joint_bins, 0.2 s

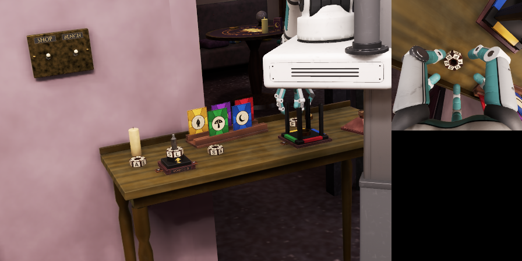R joints 68 71 69 0 41 -90, 302 -589 68, 0 1 -100, 93 37 0, 80, tips 0 -48 147, 46 -15 146, 28 39 146, -28 39 146, -45 -15 146. Torso joints 874. Base. Camera -208 1381 632, 41 -86 -29, -91 -40 -9

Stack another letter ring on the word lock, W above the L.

129 136 121 128 127 127 130 128 128 128 128 128 128 128 128 128 128 128 128 128 128 128 128 128 128 128
